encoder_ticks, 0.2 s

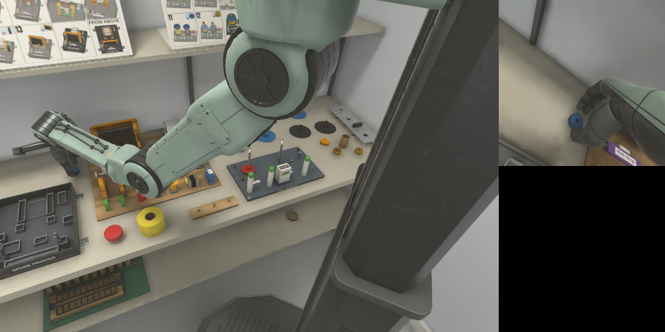R joints 5 35 58 -23 -64 41, 790 -116 32, 0 0 -100, 76 -65 0, 42, tips 20 26 149, 31 87 150, 9 87 150, -13 48 80. Torso joints 627. Base. Camera -23 360 747, 26 -70 -67, -91 -40 6
2101,2444,2713,1782,1321,2512,42,20,26,149,31,87,150,9,87,150,-13,48,80,627,0,0,2048

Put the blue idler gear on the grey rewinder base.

2101,2446,2692,1778,1339,2521,38,20,29,149,31,86,150,8,86,150,-13,48,79,627,0,0,2048
